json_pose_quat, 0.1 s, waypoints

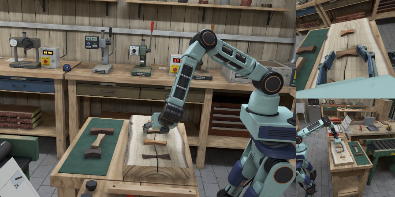R 523 63 946, 21 -79 -58, -96 -26 0, 86. Base. Camera 519 1350 1477, 3 -96 -29, -100 -5 6
{"arm": {"position": [0.523, 0.063, 0.946], "rotation": [0.279, 0.706, -0.539, 0.364], "gripper": 0.086}, "base": [0.000, 0.000, 0.000]}

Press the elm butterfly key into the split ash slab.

{"arm": {"position": [0.524, 0.064, 0.947], "rotation": [0.278, 0.707, -0.540, 0.363], "gripper": 0.091}, "base": [0.000, 0.001, 0.000]}
